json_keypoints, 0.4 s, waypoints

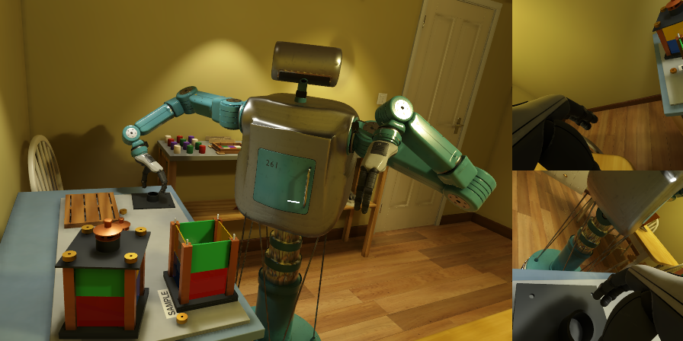R 132 -532 849, 0 0 -100, 0 100 0, 72, tips 15 3 124, 23 90 125, 7 90 125. L 379 285 1100, 0 0 -100, -100 0 0, 96, tips 15 12 123, 21 -106 124, 4 -106 125. Base. Camera 1226 361 1384, -88 -37 -29, -42 90 11
{"right": {"points": [131.7, -532.6, 968.7, 132.1, -578.4, 848.6, 132.3, -486.2, 848.8], "thumb": [14.7, 3.1, 124.5], "index": [23.4, 90.1, 125.2], "middle": [6.6, 90.4, 125.4]}, "left": {"points": [379.1, 285.4, 1219.9, 320.9, 285.4, 1100.0, 436.9, 285.3, 1099.8], "thumb": [15.1, 12.0, 123.1], "index": [21.2, -105.7, 124.2], "middle": [4.1, -106.2, 125.3]}, "base": [0.0, 0.0, 0.000]}

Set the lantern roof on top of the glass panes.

{"right": {"points": [133.1, -531.7, 946.1, 131.9, -569.6, 826.3, 132.7, -495.1, 825.9], "thumb": [14.7, 13.3, 124.5], "index": [23.4, 78.7, 125.2], "middle": [6.6, 80.1, 125.4]}, "left": {"points": [379.3, 285.4, 1219.7, 321.1, 285.4, 1099.8, 437.1, 285.3, 1099.7]}}
